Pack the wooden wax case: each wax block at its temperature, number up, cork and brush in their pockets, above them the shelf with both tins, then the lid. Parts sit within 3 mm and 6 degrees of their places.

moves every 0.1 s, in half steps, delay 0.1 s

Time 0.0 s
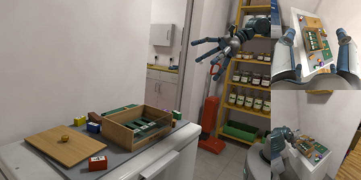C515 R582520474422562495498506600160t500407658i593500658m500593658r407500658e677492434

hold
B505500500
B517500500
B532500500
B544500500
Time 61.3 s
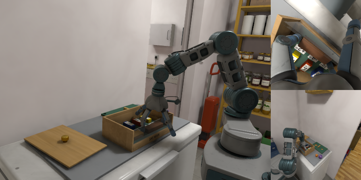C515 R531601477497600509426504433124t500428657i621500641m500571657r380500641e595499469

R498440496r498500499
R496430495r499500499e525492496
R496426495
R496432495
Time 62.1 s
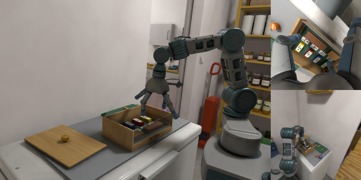C515 R530581476497600509426504433124t500428657i624500638m500572657r376500638e601496468

hold
Rt500497501i496500504m500504501r504500504
Rt500489501i487500510m500511501r514500510
Rt500486501i476500516m500517501r524500516
Rt500486500i474500515m500517499r526500515
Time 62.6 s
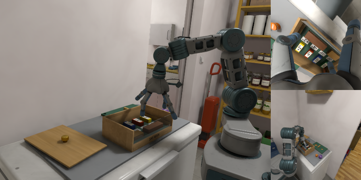C515 R530581476497600509426504433138t500421658i617500645m500579658r384500645e601496468

Rt500488499i481500510m500512499
Rt500493499r510500505
hold
hold
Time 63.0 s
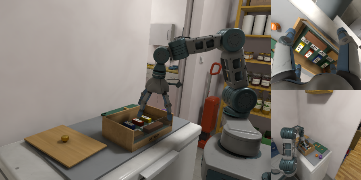C515 R530581476497600509426504433160t500407658i595500657m500593657r405500657e601496468

R494478506500502504500t500506500i493500500m500494500r507500500
R487458515501506510500t500512500i487500500m500488500r512500500
R477460540503510518500t500511500i488500500m500488500r512500500
R468474560505514524500t500511500i488500500m500489500r511500500
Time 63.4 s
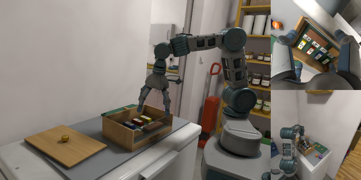C515 R528575478492599510424501435151t500416658i585500658m500586658r415500658e603496469

R465490574506518529500t500511500i488500500m500489500r511500500
R464500579507520532500t500511500i488500500m500489500r511500500
R464508583506524529500t500511500i489500500m500489500r511500500
R461512588505528524500t500511500i489500500m500489500r511500500
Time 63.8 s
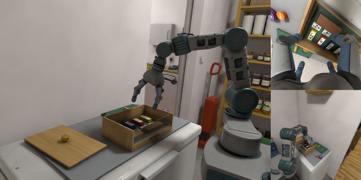C515 R520573494474595517417487445124t500429658i571500658m500573658r428500658e606495470

R457514595500530516500t500511500i488500500m500489500r511500500
R453516598497532510500t500511500i488500500m500489500r511500500
R452516600492532502500t500511500i488500500m500489500r511500500
R452516597489530496500t500512500i488500500m500489500r511500500e420540551
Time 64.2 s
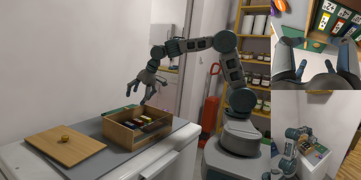C515 R511576514470593522409478465098t500443658i558500658m500560658r440500658e599498476

R454522596485528489500t500512500i488500500m500488500r512500500e408552560
R457532591485526487500t500513500i488500500m500488500r512500500e407556562
R462550575485520489500t500513500i487500500m500487500r513500500
R471566555490514494500t500513500i487500500m500487500r513500500
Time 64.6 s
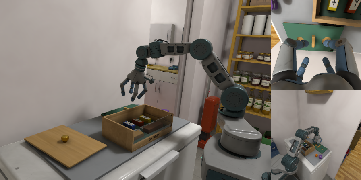C515 R502582534481597516402483486069t500458658i544500658m500546658r454500658e580508488

R487568532495506497500t500506500i488500500m500487500r513500500
R495560513t500505500i494500500m500493500r506500500
R499536502502500501500i496500499m500494499r506500499
Rt500506498i495500498m500494498r505500498
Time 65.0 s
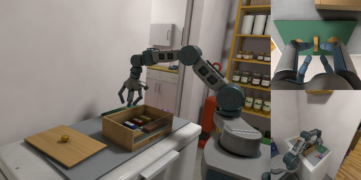C515 R499595540485598513401486491046t500468658i532500658m500533658r466500658e571516496

R501500498t500501500i499500500m500497500r503500500
Rm500499500
R498502499i501500501
R498516499t500499500
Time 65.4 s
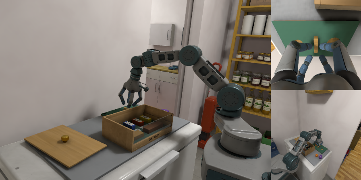C515 R500596540484598514401485491040t500470658i530500657m500530657r470500658e571517496

R501532498
R501538498
R501532498t500506500i495500500m500495500r506500500
R500522500
